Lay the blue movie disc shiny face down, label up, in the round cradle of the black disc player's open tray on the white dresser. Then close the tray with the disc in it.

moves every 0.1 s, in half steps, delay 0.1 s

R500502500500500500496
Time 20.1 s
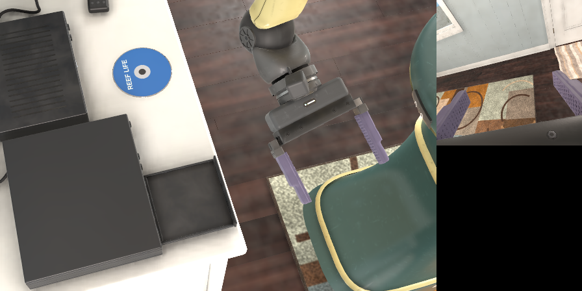C562 R554700341547535419412515455110e552608401

R492506509502506497500
R477514523506518494487
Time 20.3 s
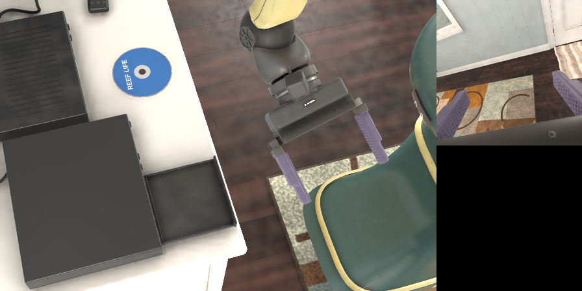C562 R553700341547535419412516456110e552608401

R456524543512532489500
R439534562517546482476
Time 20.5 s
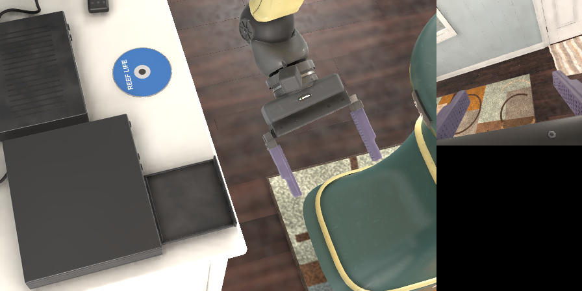C562 R551701343543535417410518461110e552609402

R427540576518556481500
R423544585519560479490
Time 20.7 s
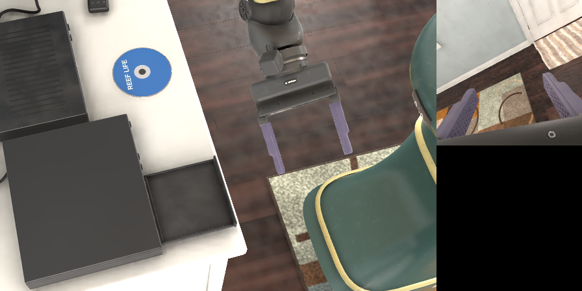C562 R542706352527539412406528484086e551610407

R420548590518564476500
R420550590517566475488
